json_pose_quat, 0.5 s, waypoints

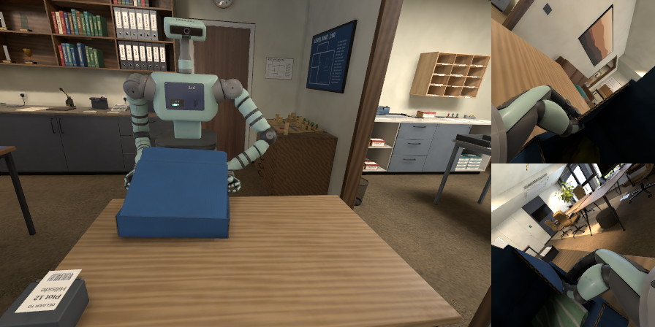R 372 -174 122, 82 54 -16, 50 -83 -25, 12, tips 12 28 102, 17 50 103, 4 56 104. L 395 203 112, 87 -48 4, -48 -86 14, 0, tips 12 -28 105, 17 -39 104, 3 -41 104. Base. Camera 1305 133 566, -93 14 -35, 13 99 5
{"right": {"position": [0.372, -0.174, 0.122], "rotation": [0.262, -0.752, -0.126, -0.591], "gripper": 0.012, "thumb": [0.012, 0.028, 0.102], "index": [0.017, 0.050, 0.103], "middle": [0.004, 0.056, 0.104]}, "left": {"position": [0.395, 0.203, 0.112], "rotation": [0.230, 0.681, -0.124, 0.685], "gripper": 0.000, "thumb": [0.012, -0.028, 0.105], "index": [0.017, -0.039, 0.104], "middle": [0.003, -0.041, 0.104]}, "base": [0.000, 0.000, 0.000]}

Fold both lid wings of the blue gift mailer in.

{"right": {"position": [0.373, -0.174, 0.122], "rotation": [0.262, -0.753, -0.125, -0.591], "gripper": 0.019, "thumb": [0.013, 0.021, 0.106], "index": [0.018, 0.054, 0.105], "middle": [0.004, 0.054, 0.105]}, "left": {"position": [0.395, 0.203, 0.111], "rotation": [0.230, 0.681, -0.123, 0.684], "thumb": [0.015, -0.048, 0.098], "index": [0.017, -0.031, 0.101], "middle": [0.004, -0.034, 0.100]}}
